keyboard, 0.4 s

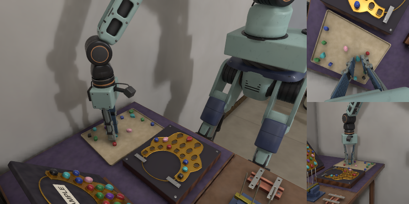R -149 465 548, 1 100 0, -8 0 -100, 24. Base. Camera 494, -2 54 84, 100 3 0

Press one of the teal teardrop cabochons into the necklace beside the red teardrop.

> x13
